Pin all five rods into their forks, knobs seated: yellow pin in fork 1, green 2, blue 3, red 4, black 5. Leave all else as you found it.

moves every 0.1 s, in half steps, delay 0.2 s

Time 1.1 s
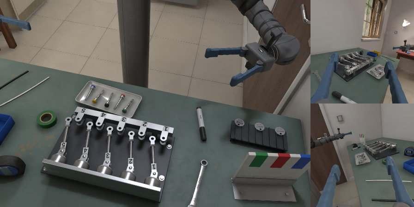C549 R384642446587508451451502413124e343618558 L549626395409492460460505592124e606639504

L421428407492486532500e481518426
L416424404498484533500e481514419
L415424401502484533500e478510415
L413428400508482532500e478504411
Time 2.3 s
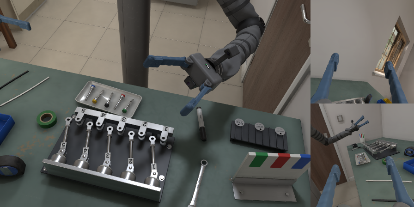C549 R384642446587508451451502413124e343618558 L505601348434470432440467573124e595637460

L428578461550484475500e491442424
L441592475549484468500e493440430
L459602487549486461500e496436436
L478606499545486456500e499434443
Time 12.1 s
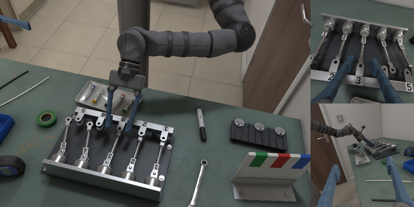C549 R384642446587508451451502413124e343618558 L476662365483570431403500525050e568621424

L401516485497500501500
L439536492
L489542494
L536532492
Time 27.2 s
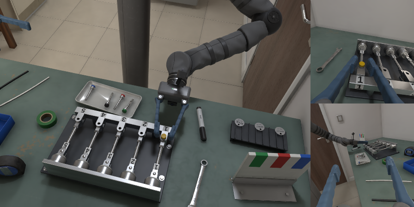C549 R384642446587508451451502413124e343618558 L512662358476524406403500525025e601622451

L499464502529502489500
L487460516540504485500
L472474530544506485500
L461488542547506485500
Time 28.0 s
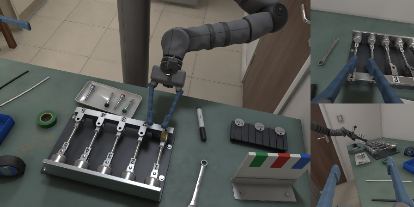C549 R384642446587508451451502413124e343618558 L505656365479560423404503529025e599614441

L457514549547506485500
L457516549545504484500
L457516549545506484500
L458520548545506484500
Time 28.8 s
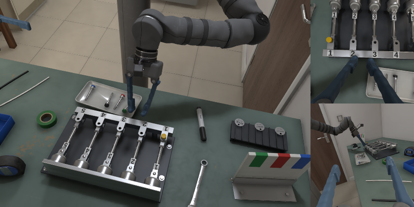C549 R384642446587508451451502413124e343618558 L491662381490593465407504537025e578614425

L463528546545506484500
L464532544545506484500
L466534541545504484500
L472534535545504484500
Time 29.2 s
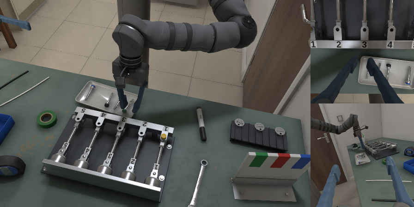C549 R384642446587508451451502413124e343618558 L485667389498600491409502541025e565612419

L481530526542504486500
L489520517528504490500
L493508508515502494500
L498502504
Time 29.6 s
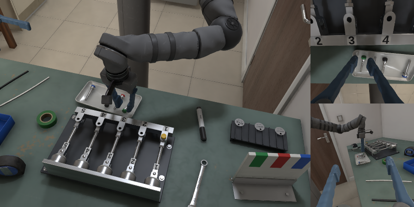C549 R384642446587508451451502413124e343618558 L481672394507599515410500543025e554611415

hold
hold
L500518500
L499536502
L499542502
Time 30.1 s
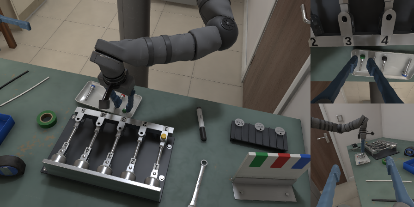C549 R384642446587508451451502413124e343618558 L481672394508598517410500543025e553611415

L500536500
L500524500
L499516502
L500508500
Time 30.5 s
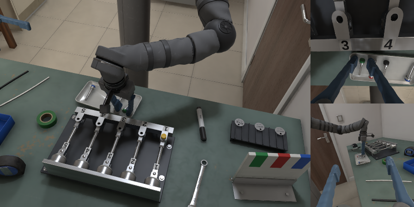C549 R384642446587508451451502413124e343618558 L481678394509598517410500543025e552615416

L500504500
hold
L500504500500500500490
L500504500500500500490
L500504500500500500490
hold
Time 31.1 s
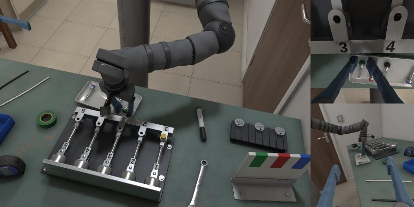C549 R384642446587508451451502413124e343618558 L481679395508598517410500543025e552615416

L500502500500500500485
hold
hold
hold
hold
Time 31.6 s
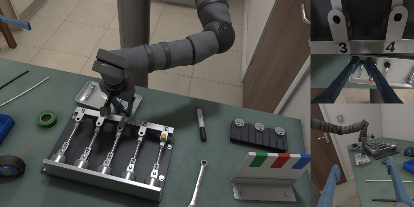C549 R384642446587508451451502413124e343618558 L481680395508598517410500543016e552615417

hold
hold
hold
L501484498486498504500
L500464496472496510500
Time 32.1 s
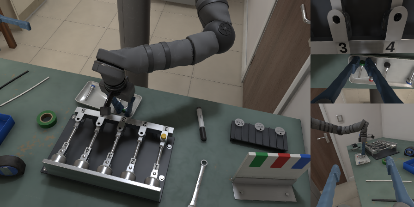C549 R384642446587508451451502413124e343618558 L481680395508598517410500543014e552615417

L501448489460496515500
L503442486459496516500
L506442481457494515500
L508444477457494515500e552500517
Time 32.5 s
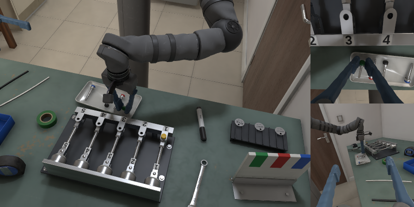C549 R384642446587508451451502413124e343618558 L481673393501600497409502541014e560614418

L511446472457494515500
L513446468457496515500
L514448466457496515500
L515450465456496515500
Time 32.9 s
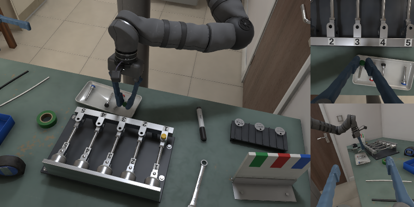C549 R384642446587508451451502413124e343618558 L483664389492596473407503537014e569614421

L516452463455494516500
L519452460455494516500
L520454459456496517500
L521458457457496515500
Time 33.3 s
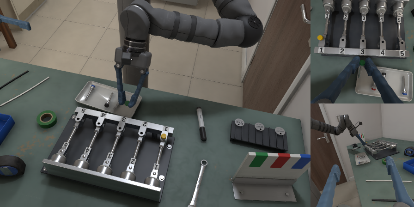C549 R384642446587508451451502413124e343618558 L485655382485585449406504534014e577614425

L522460455456496515500
L523462453456494515500
L526466453455494516500
L526470453455496516500
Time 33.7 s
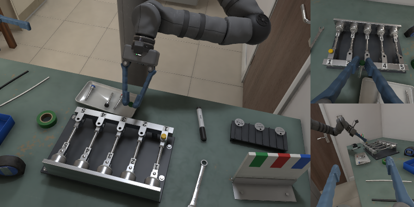C549 R384642446587508451451502413124e343618558 L489648375480568429405504530014e584615430

L528474449455496516500
L527478451455496516500
L524488456455496516500
L521498466457496515500
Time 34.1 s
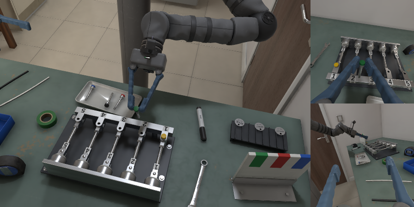C549 R384642446587508451451502413124e343618558 L493644366477546414404501526014e591616435

L513508480469498511500
L506514489
L501512498
hold
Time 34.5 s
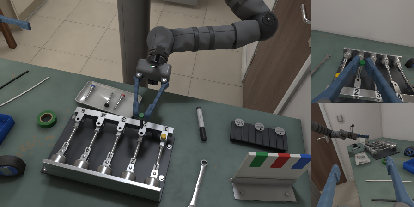C549 R384642446587508451451502413124e343618558 L496644362476527407403500525014e593620440

hold
hold
L500514500498500499500
L500524500
L500528500
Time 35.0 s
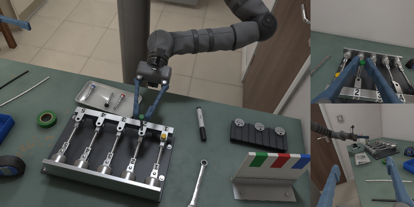C549 R384642446587508451451502413124e343618558 L496645362476526406403500525014e593620440

L500522500
L500514500
hold
hold
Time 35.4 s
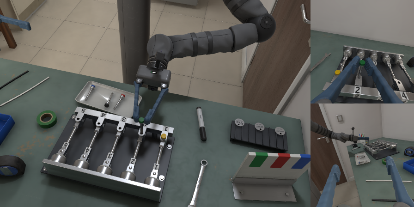C549 R384642446587508451451502413124e343618558 L496650362476525406403500525014e592622441

hold
L500510500
L500520500
L500536500
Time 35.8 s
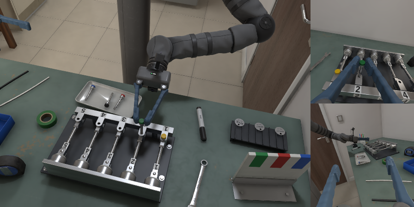C549 R384642446587508451451502413124e343618558 L496650362476525406403500525014e592622441

L500544500
L500548500
L500542500
L500532500
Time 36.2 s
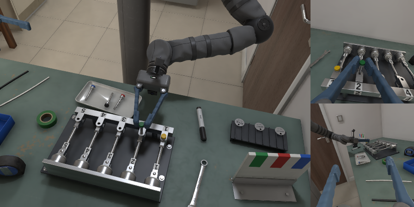C549 R384642446587508451451502413124e343618558 L496656362476525406403500525014e591625442

L500522500500500500511
L500512500
hold
hold
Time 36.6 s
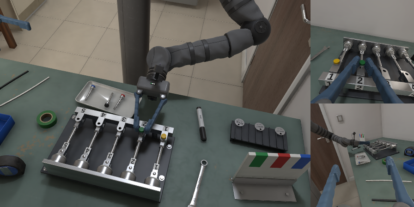C549 R384642446587508451451502413124e343618558 L496661362476525406403500525014e590627443

hold
hold
hold
hold
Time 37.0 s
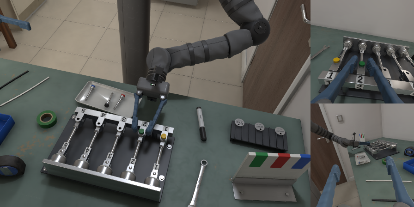C549 R384642446587508451451502413124e343618558 L496662362476525406403500525025e590627443

L500478500507500499500
L496460507513502498500
L472456535516502495500
L445472568519502494496
L424488593519502494500
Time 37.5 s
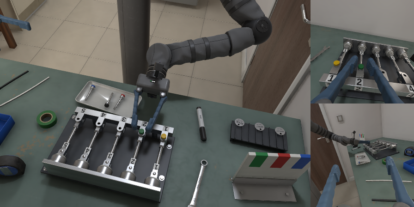C549 R384642446587508451451502413124e343618558 L495657363476530408403500525025e591624441

L416498604519502494500
L414508608519502494500e417568498
L412514607519502494500
L412518607519502494500
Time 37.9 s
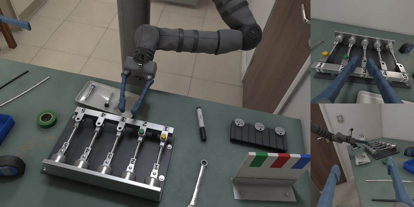C549 R384642446587508451451502413124e343618558 L482656380476541412404500526021e581633440

L413522605519502494500
L415526606519502494500
L416532604519502494500
L416538604519502494500
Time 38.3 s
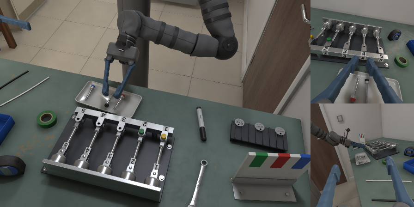C549 R384642446587508451451502413124e343618558 L467659398476551418404500528021e563647444

L420542600519502494500
L431546588519502494500
L447546567516502495500
L466532541513502498500
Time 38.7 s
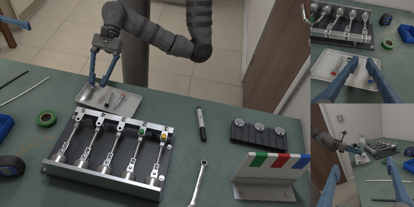C549 R384642446587508451451502413124e343618558 L454666415477561424404500529021e545658454

hold
hold
L499502502
hold
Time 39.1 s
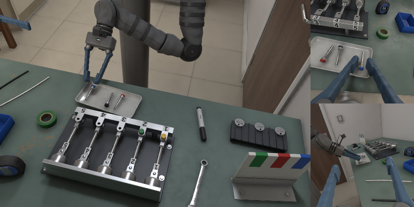C549 R384642446587508451451502413124e343618558 L450670420478565428404500530021e541660458

hold
L500520500
L499536502
L499542502
L499534502
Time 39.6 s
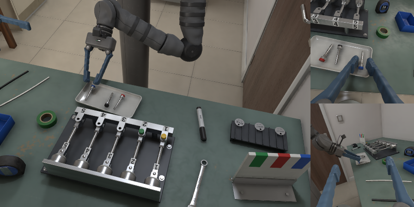C549 R384642446587508451451502413124e343618558 L450673420478565428404500530021e542660458

L500524500
L500516500
hold
hold
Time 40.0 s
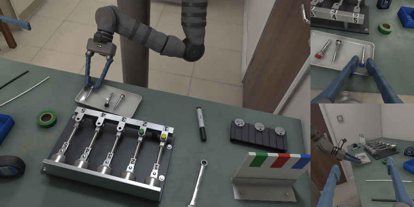C549 R384642446587508451451502413124e343618558 L449678420478565428404500530021e543659457

hold
L500502500500500500490
L500502500500500500490
L500502500500500500490
hold
L498502499500500500492
L498502499500500500493
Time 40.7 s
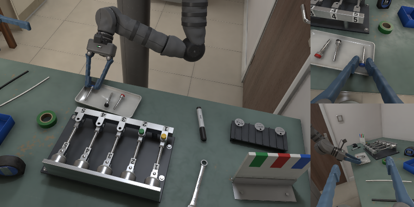C549 R384642446587508451451502413124e343618558 L449678420477565427404500530015e544659457

L498502499500500500493
hold
hold
L500502500
hold
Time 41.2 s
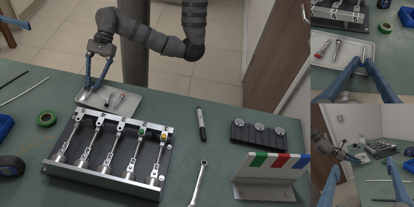C549 R384642446587508451451502413124e343618558 L449678420477565427404500530014e543659457

hold
L499484502511492508500
L501462498522486519500e486510517
L511432481529480527500
L525414459528478529500
L538410439528478529500
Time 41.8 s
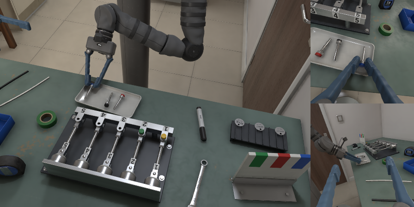C549 R384642446587508451451502413124e343618558 L450673419476570433403489523014e542660459

L548416424528478529500
L554428413529478530500
L555436407529478530500
L557444404529476530500
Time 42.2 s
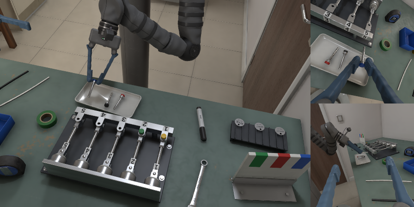C549 R384642446587508451451502413124e343618558 L457659408471577442405470507014e539661460

L559452400528476529500
L563458398528476529500
L564464396528478529500
L565470394528478529500e518468451
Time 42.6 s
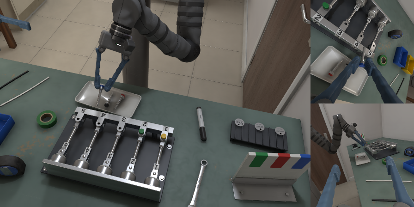C549 R384642446587508451451502413124e343618558 L467650391465580452412455488014e539658454

L564476396528478529500e516468454
L555486407529478530500e514474462
L544494424530472532500e508480473
L529500452539446537500e496490486
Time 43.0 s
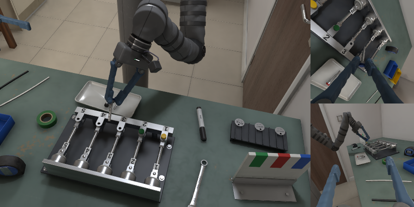C549 R384642446587508451451502413124e343618558 L477646374457581461423444469014e542652445

L515502476549418543500e484502500
L506502494559398546500e473508508
L501504498565390547500e467508510
L500504500567388548500e463508509
